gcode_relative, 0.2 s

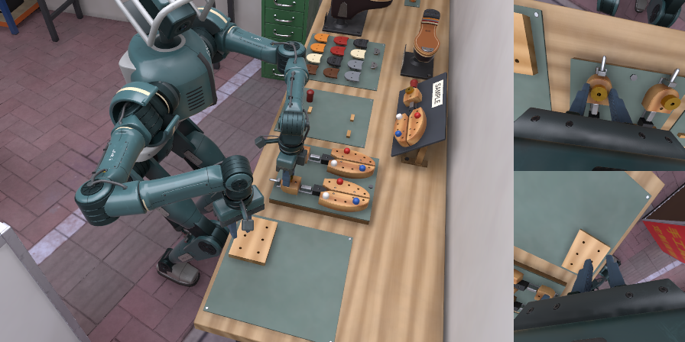R 392 -396 130, 0 0 -100, -67 -74 0, 26. L 440 -130 59, 0 0 -100, 1 100 0, 35. Base. Camera 651 -991 1058, -23 63 -74, 94 33 -1

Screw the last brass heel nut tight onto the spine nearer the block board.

T2 G91 G1 X-0.6 Y0.0 Z0.6 A0.0 B-0.1 C25.2 S35.3
